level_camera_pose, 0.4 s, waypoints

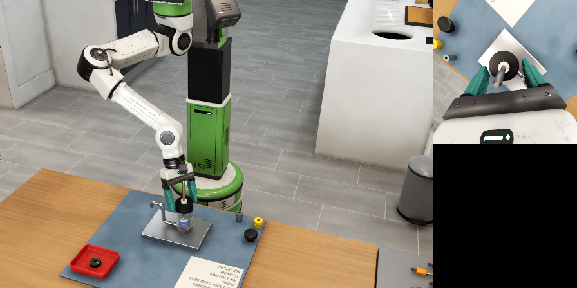R -86 946 1234, 19 94 -29, -83 0 -56, 72. Base. Camera 1078, 1 51 86, 100 -2 0
R478737558519594471417500444072 B500500500

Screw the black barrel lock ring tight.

R478737558519594471417500445032
